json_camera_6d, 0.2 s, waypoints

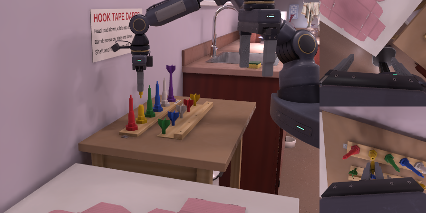R -69 -69 1358, 1 97 26, 1 -26 97, 11. L 208 -88 819, 1 97 26, -18 -25 95, 110. Camera 1266, 0 -97 -26
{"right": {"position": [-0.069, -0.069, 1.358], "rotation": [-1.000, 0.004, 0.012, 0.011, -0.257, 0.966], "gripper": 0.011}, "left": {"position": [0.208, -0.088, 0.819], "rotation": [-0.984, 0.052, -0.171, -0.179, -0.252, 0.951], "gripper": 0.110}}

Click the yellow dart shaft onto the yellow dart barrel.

{"right": {"position": [-0.070, -0.044, 1.364], "rotation": [-1.000, 0.006, 0.012, 0.010, -0.258, 0.966], "gripper": 0.000}, "left": {"position": [0.208, -0.088, 0.819], "rotation": [-0.984, 0.052, -0.172, -0.180, -0.252, 0.951], "gripper": 0.110}}
